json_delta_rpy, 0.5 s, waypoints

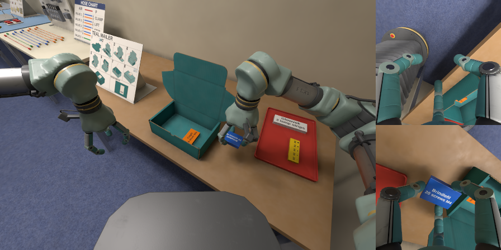R 427 -161 924, -1 0 -100, 57 82 -1, 54, tips 0 -35 146, 30 18 146, -30 18 146. L 415 251 927, -1 0 -100, 86 50 -1, 66, tips 0 41 146, 36 -21 147, -35 -20 147. Base. Head -1 47. Camera 106 0 1339, 68 -1 -73, -1 -100 0

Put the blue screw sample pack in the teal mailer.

{"right": {"position": {"x": 124.2, "y": 169.2, "z": 1.5}, "rotation": {"roll": -0.1, "pitch": -0.4, "yaw": -0.6}, "grip": 0.27, "thumb": {"thumb_x": 0.0, "thumb_y": 3.0, "thumb_z": -0.6}, "index": {"index_x": -10.0, "index_y": -2.0, "index_z": -2.0}, "middle": {"middle_x": 9.1, "middle_y": -2.9, "middle_z": -2.6}}, "left": {"position": {"x": -0.4, "y": 0.5, "z": 0.2}, "grip": 0.47, "thumb": {"thumb_x": 0.0, "thumb_y": 0.2, "thumb_z": 0.0}, "index": {"index_x": 0.2, "index_y": -0.2, "index_z": 0.0}, "middle": {"middle_x": -0.3, "middle_y": -0.1, "middle_z": 0.0}}, "base": {"forward": 0.0, "left": 0.2, "turn_left": 0.0}}
